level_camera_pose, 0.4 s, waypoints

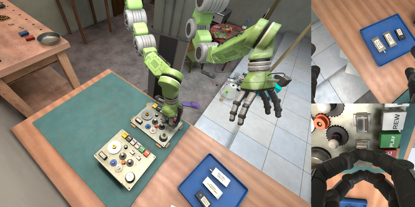R 129 620 354, 18 97 -16, 62 1 79, 0, tips 18 -7 146, 18 0 141, -18 4 146, -18 -4 146. L 368 398 266, 15 77 -63, -97 0 -24, 126, tips 18 74 147, 18 -74 147, -18 -74 147, -18 74 147. Base. Camera 1518, 6 80 60, 100 -8 0
R532655338518597484562501579000t500500500i500500500m500500500r500500500 L592599317515577437403500476126t500500500i500500500m500500500r500500500 B500500500

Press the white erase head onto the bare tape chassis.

R532651338519597485562500579000t501539471i500457461m500452453r500549452 L592599316515577438403500476126
